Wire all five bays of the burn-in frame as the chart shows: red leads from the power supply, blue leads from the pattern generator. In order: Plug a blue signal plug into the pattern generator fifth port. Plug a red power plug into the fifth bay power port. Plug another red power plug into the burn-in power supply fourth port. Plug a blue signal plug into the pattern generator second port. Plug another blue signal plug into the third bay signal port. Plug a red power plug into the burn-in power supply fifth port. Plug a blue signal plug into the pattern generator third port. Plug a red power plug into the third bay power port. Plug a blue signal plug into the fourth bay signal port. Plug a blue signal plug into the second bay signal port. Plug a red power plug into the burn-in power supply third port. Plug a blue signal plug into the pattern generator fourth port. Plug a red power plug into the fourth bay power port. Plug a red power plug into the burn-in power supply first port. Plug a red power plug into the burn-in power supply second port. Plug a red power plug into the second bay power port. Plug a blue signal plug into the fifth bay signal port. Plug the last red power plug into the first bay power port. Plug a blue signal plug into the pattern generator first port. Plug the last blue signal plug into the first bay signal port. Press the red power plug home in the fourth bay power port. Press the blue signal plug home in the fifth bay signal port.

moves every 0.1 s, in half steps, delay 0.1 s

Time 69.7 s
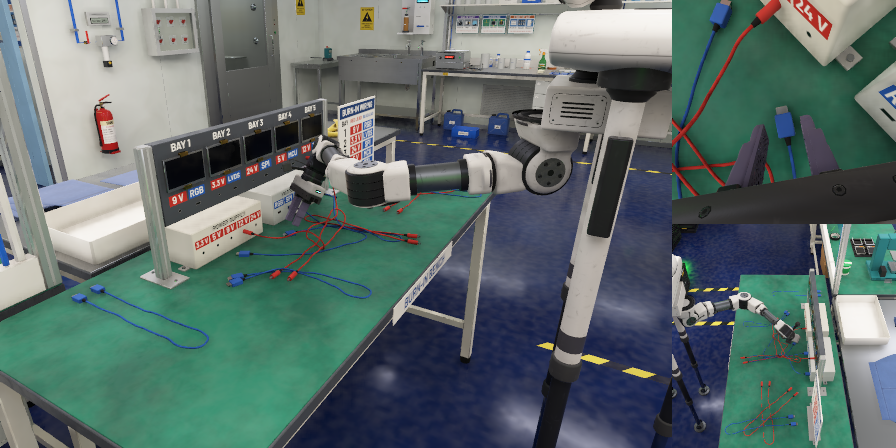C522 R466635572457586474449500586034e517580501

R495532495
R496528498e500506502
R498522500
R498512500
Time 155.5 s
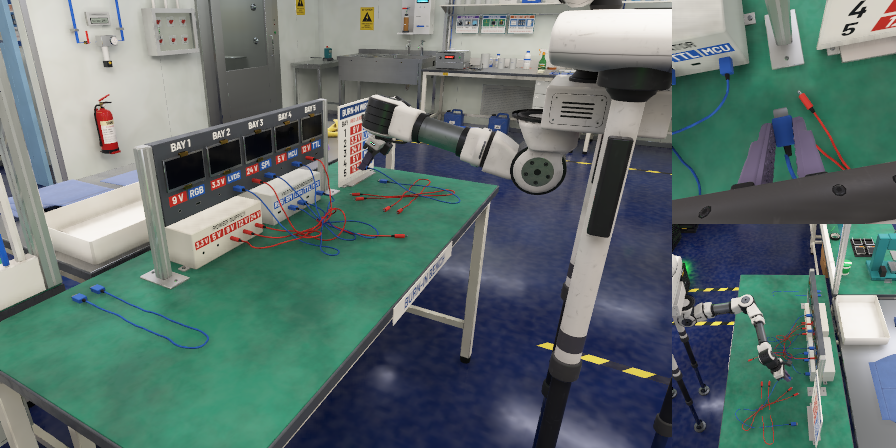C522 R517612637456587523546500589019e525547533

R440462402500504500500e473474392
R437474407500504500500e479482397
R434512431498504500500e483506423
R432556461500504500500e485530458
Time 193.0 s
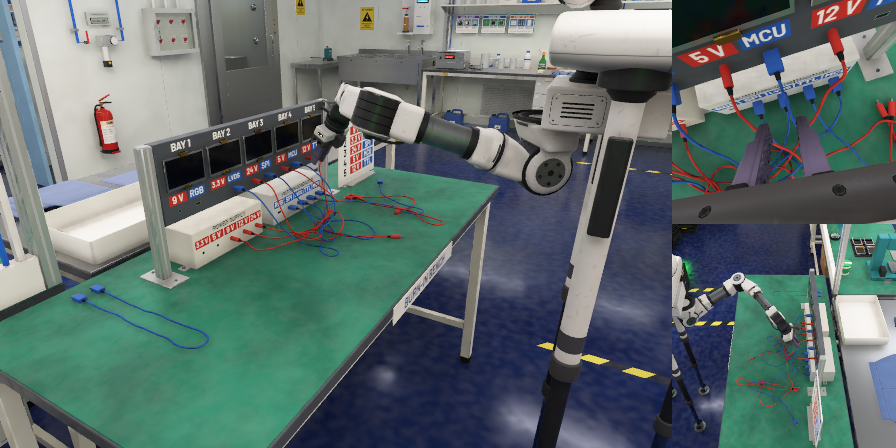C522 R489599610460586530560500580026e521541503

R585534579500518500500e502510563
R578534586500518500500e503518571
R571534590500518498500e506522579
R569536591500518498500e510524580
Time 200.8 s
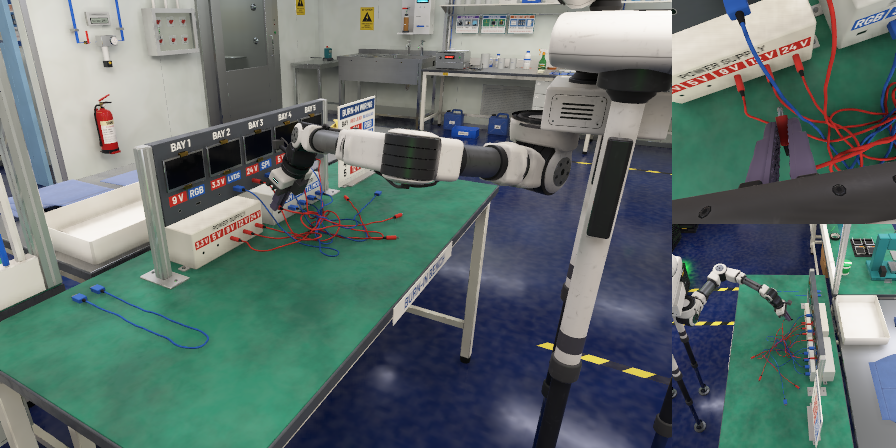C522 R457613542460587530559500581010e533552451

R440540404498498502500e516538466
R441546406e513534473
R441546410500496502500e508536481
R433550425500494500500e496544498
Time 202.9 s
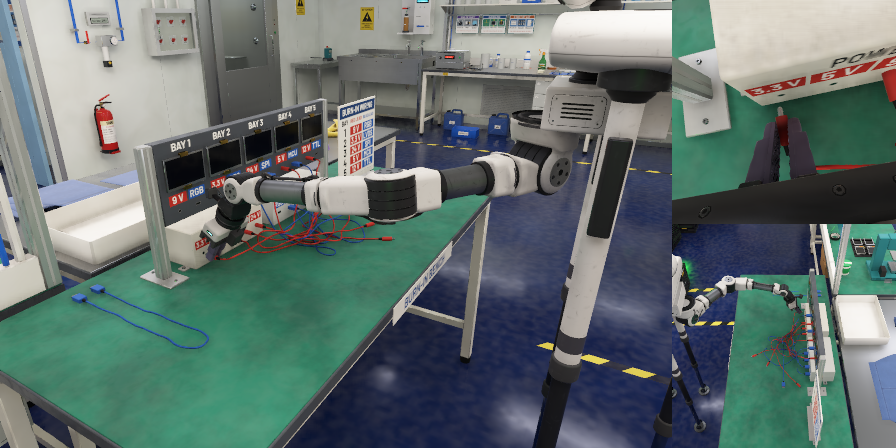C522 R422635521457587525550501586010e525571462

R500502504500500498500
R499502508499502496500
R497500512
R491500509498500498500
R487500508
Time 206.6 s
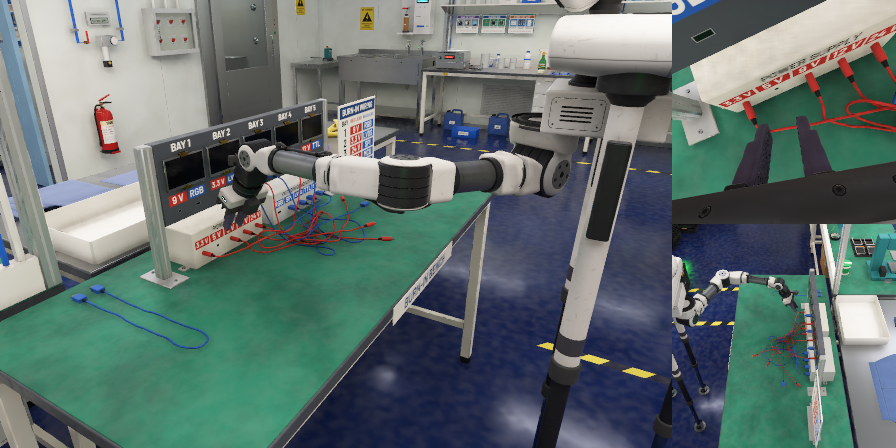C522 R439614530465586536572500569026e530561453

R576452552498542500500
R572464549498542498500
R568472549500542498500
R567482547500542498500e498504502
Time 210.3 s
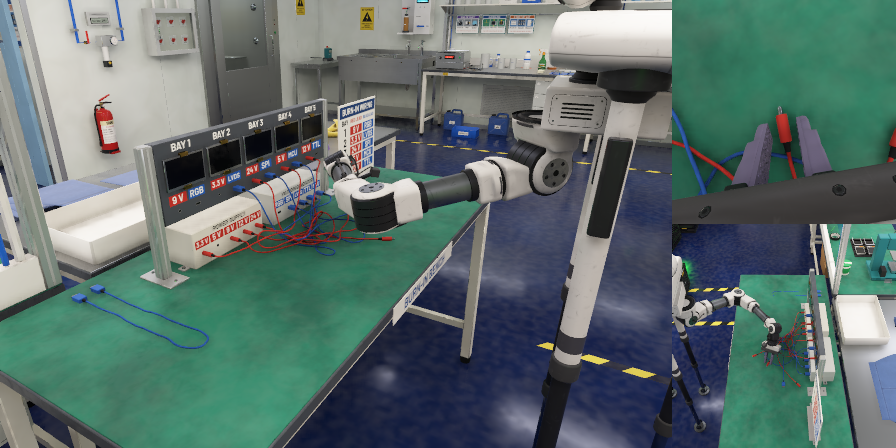C522 R525641587541586529558500419026e520586482

R500504502
hold
R500500500498500500474
hold
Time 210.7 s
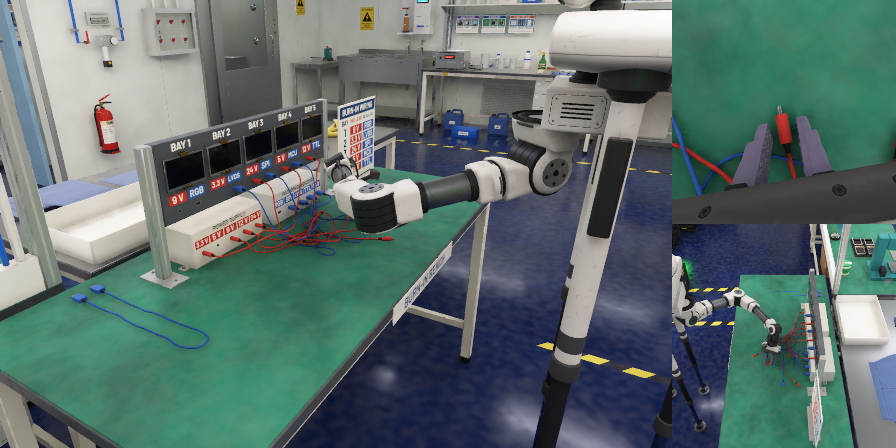C522 R525642587541587529559500419026e520585482

hold
hold
hold
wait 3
R496486500502494500500
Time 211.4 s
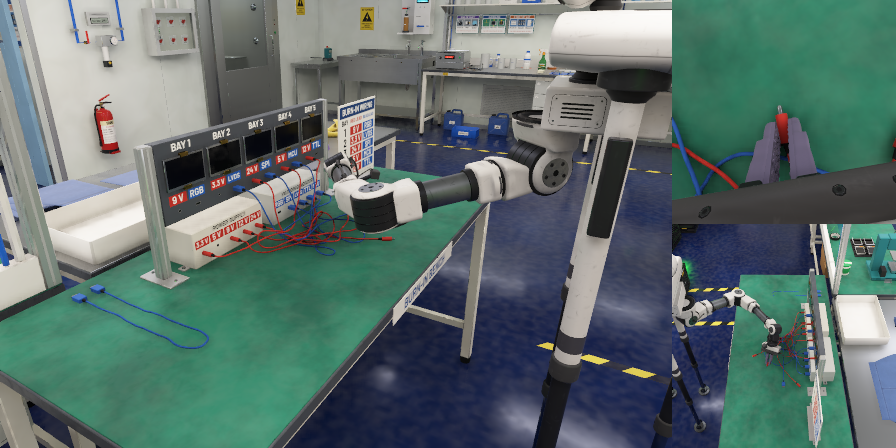C522 R525642587541587529559499419010e520585482

R490466497502488500500
R481438490500478500500e502466470
R472418480500472500500e503452460
R460408469500466500500e506444452
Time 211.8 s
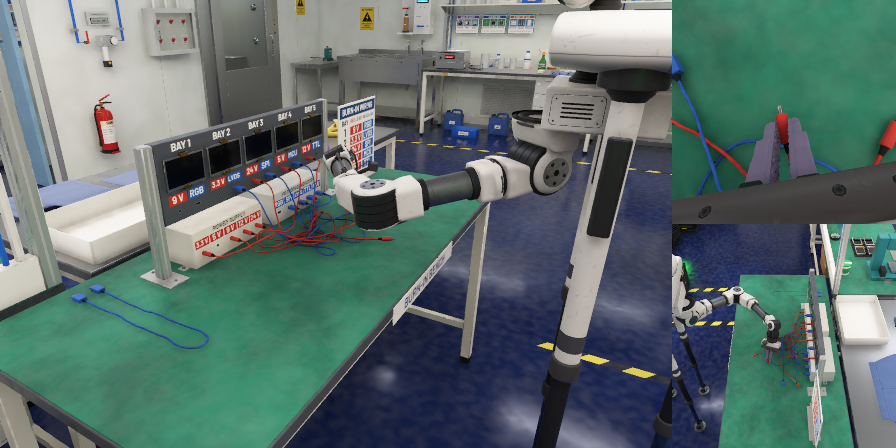C522 R522633586537587533567500426010e520582479

R449410459500466500500e513454445
R439412452500466498500e515454445
R436418448500466498500e517456448
R434434445500464500500e521466448
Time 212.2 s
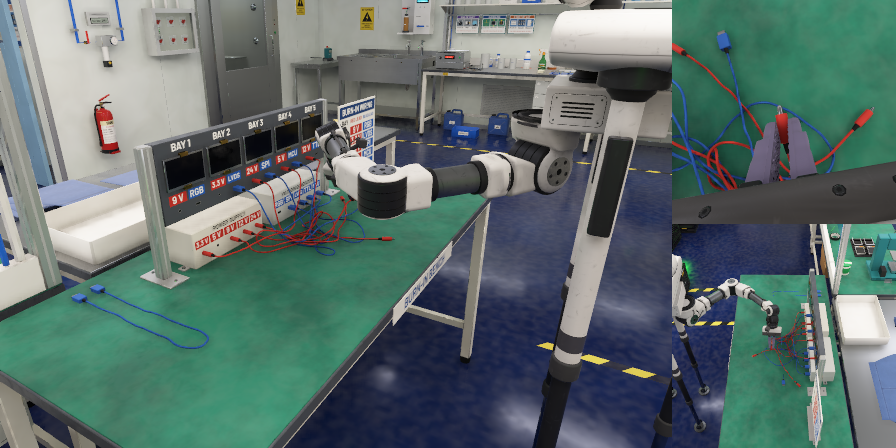C522 R512616578528587541583500444010e522572469

R434442447500464500500
R441464452500462500500e522476456
R447478459500462500500e521480460
R450486464500460500500e521478464
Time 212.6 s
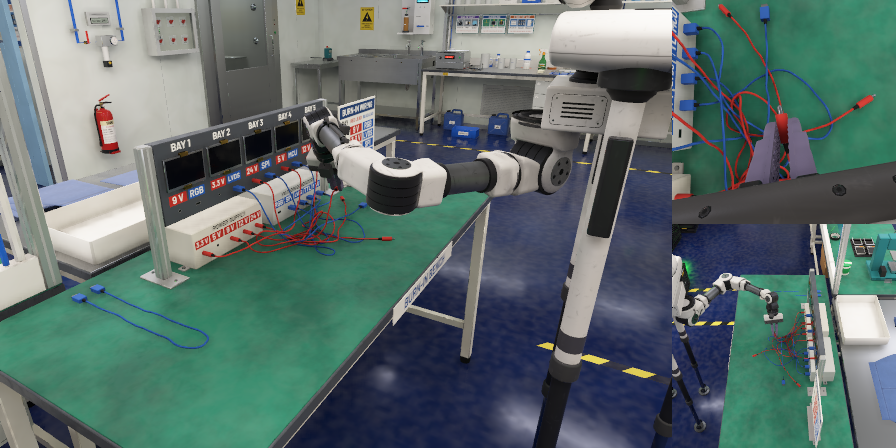C522 R498605567515587547595500470010e527565458

R450490464500460500500e520480466
R449496459500460500500
R449498459500460500500
R447500457500460500500
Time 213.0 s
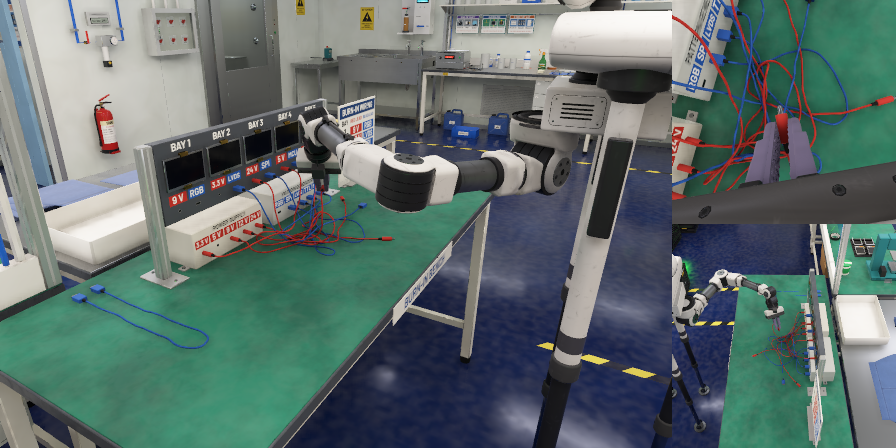C522 R488604559501587550600500497010e531562451

R449500457500460500500e519482474
R449502457500460500500e517480480
R449502457500460500500e517482480
R449506459500460500500e514486484
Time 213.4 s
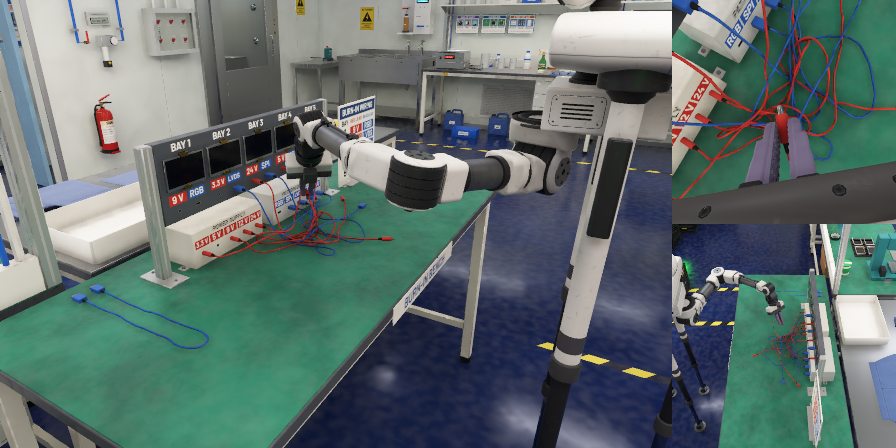C522 R478604551488587548597500525010e534559447

R449510457500460500500e512486487
R451516458500460500500e512488487
R447522455500460500500e509492489
R438540446500462500500e505504493
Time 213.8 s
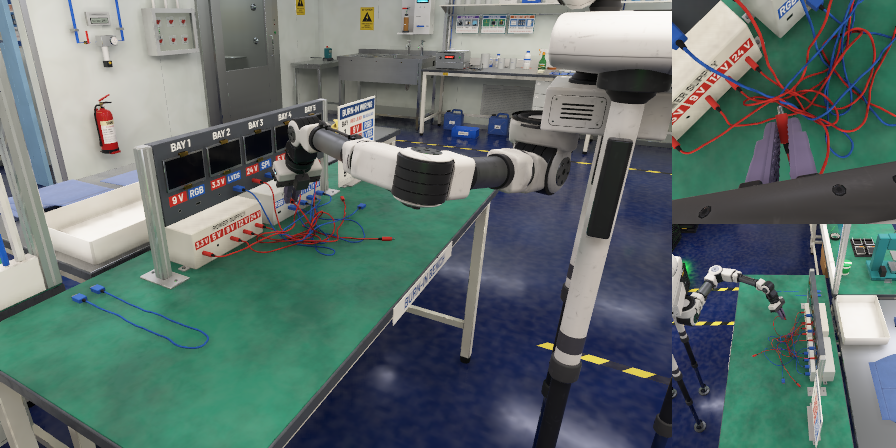C522 R468607542475587543586500551010e536557444

R429556439500462500500e503514494
R427572436500462500500e498524498
R430576445500462502500e494528503
R426572461500464502500e481526520
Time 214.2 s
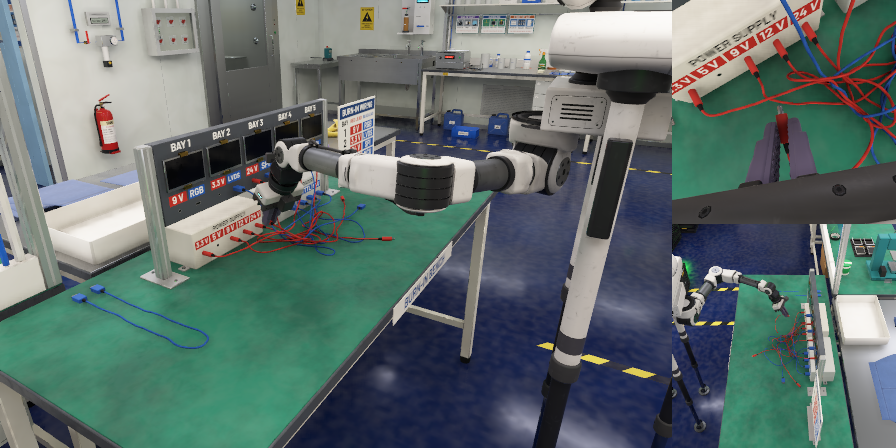C522 R454620530465587535570500571010e536561444

R422564480500466500500
R417550502500472500500
R419538518500478500500
R437526522500484502500
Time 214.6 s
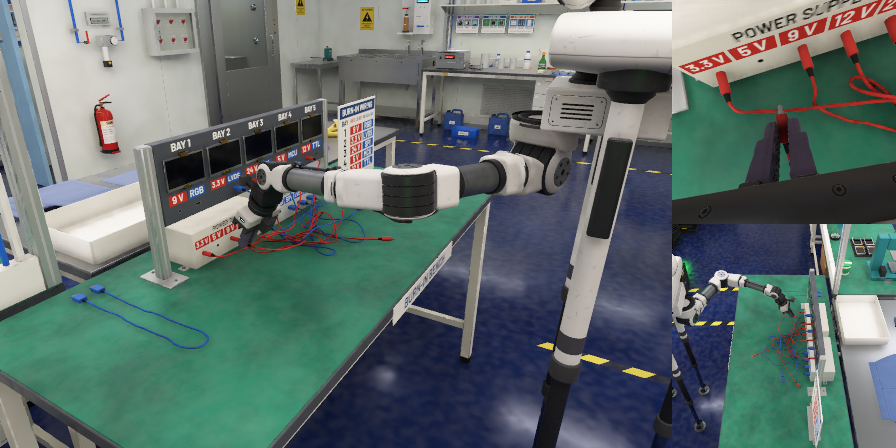C522 R438631529459587528555499584010e529567454

R457518519500490502500
R472514515e484508528
R480512512e489504521
R489508507
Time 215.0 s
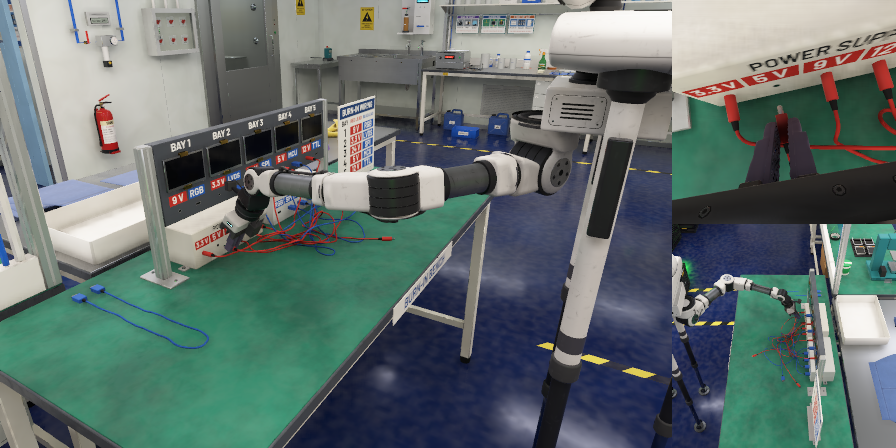C522 R431634532457587526551500586010e525569461

hold
hold
hold
R493500505500500502500
R489500509501498504500
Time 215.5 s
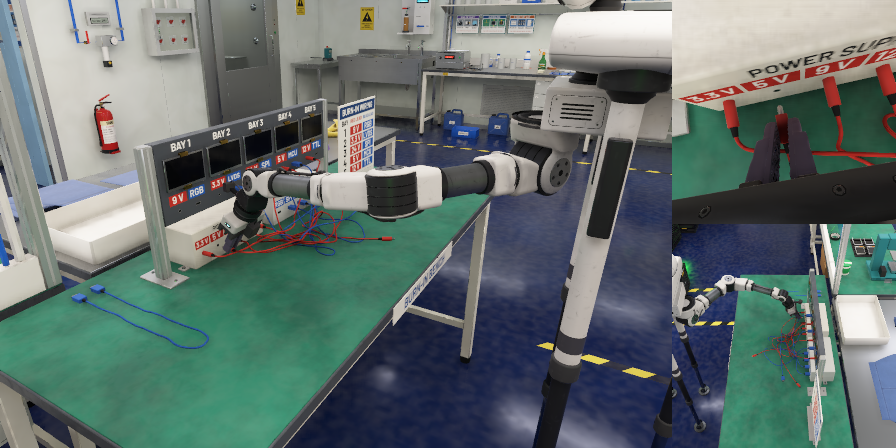C522 R430635532457586526551500586010e525569461

R486502512
R487502508
R487500508
R487500508
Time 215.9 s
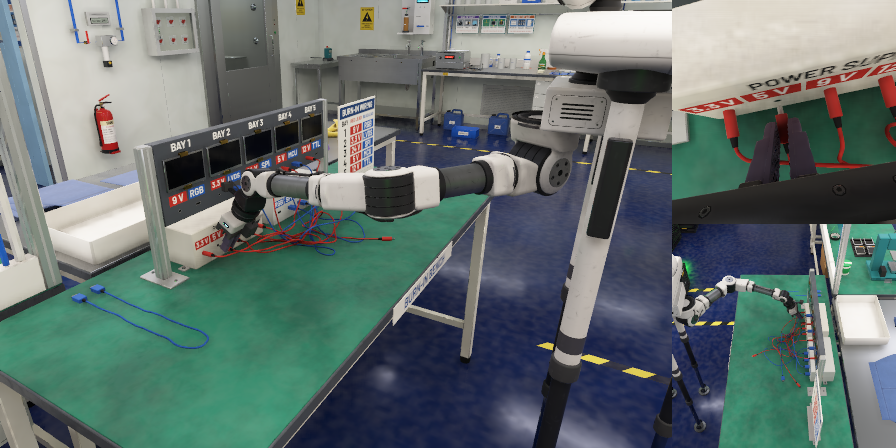C522 R428635534455586526550501586010e524570463

R485500508
R485500510
R482500512
R480500512
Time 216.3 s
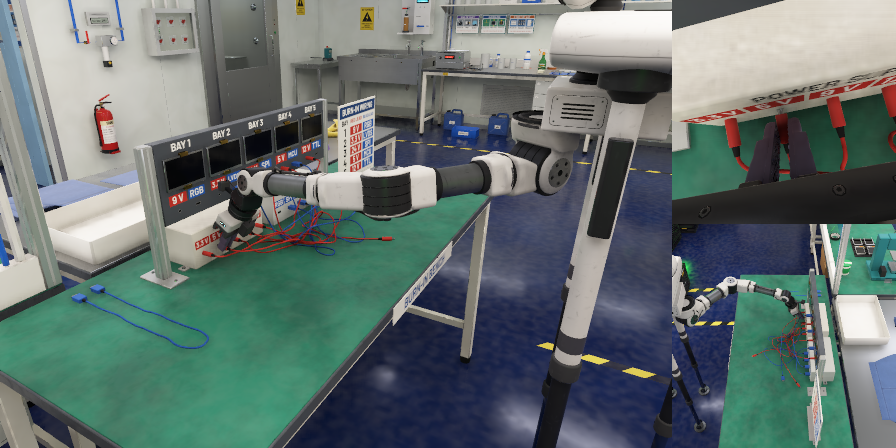C522 R426635535456586525550500586010e523571467

R478500513
R482500512
R482500512
R483500510
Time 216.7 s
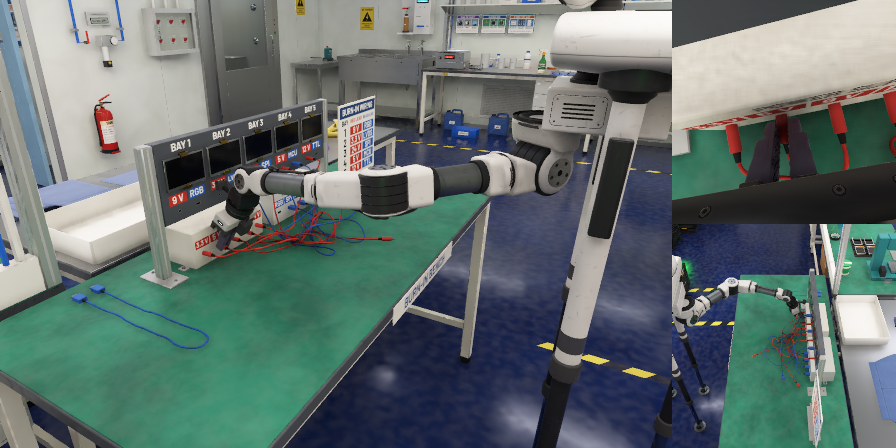C522 R425635535457587524550500586010e522571469

R489502507
R498502502
hold
hold
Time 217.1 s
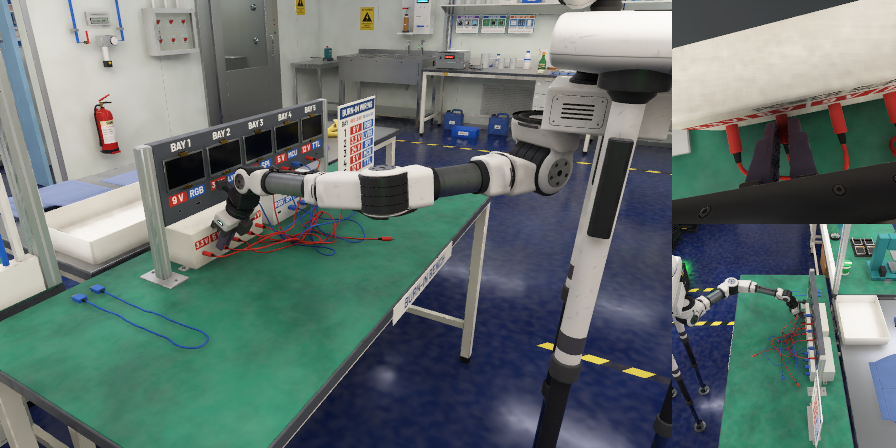C522 R425635535456586525550501586010e523571467

hold
R498502504500500502516
hold
hold
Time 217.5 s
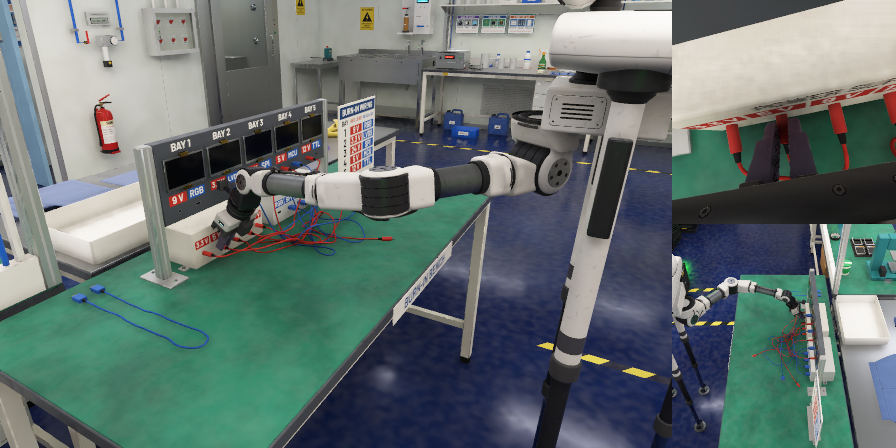C522 R425635535455586525550501587010e523571467

hold
hold
hold
hold
hold
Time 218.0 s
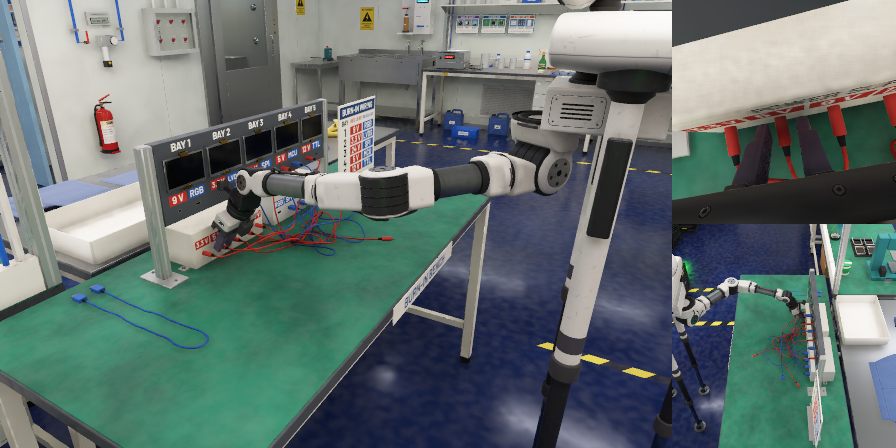C522 R425635536455585525550501586026e523571467

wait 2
R509486495e503482488
R520468488500502498500
R537440478
R549422476
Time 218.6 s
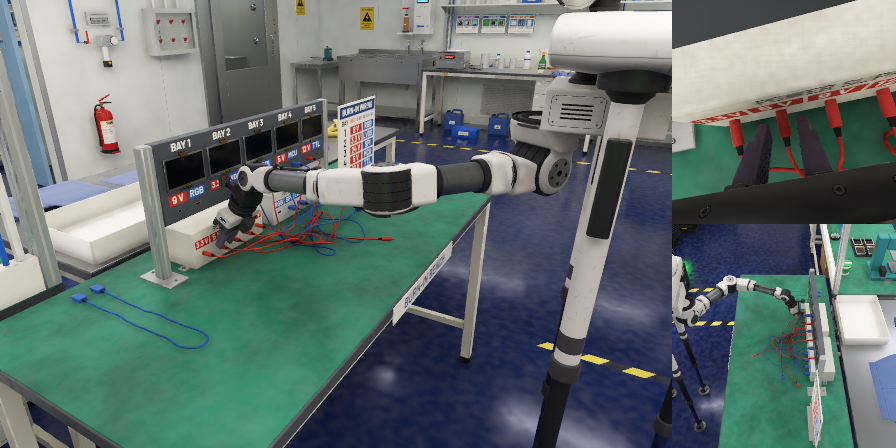C522 R428629534455586526551501586026e524567463

R561412483500502496500e528440451
R564412504499504496500
R566418536498514498500
R566428565500522498500
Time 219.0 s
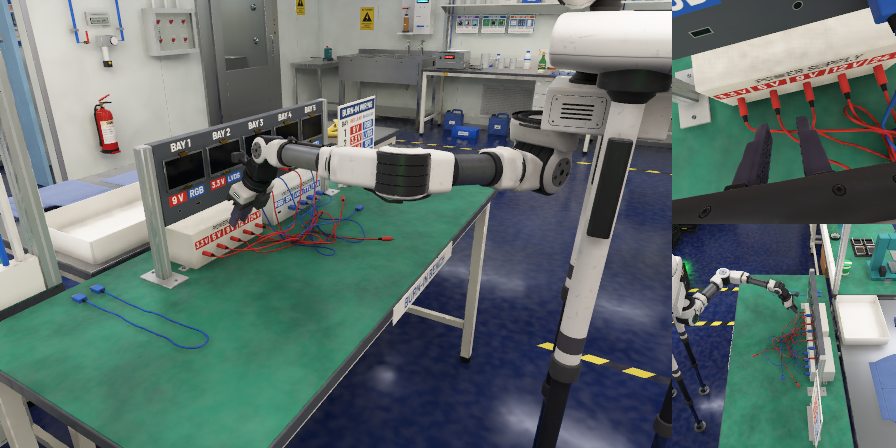C522 R441612534457586527554501584026e529556455

R564438585500526498500e496468518
R560448596500526498500e490470529
R562458602500528500500e485476536
R564468603500528500500e483486540
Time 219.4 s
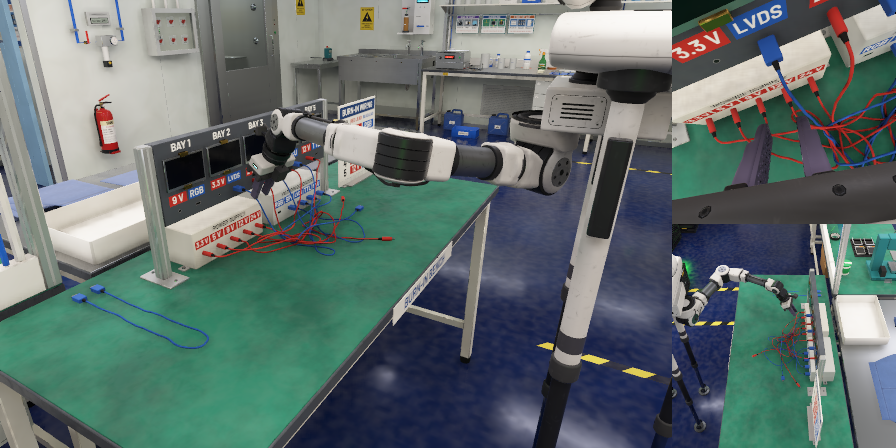C522 R453601552463587534568500573026e528550459

R565476605500528500500e483490542
R565484605500528500500e480496548
R565494605500528500500e479500552
R565498605500528500500e479502556
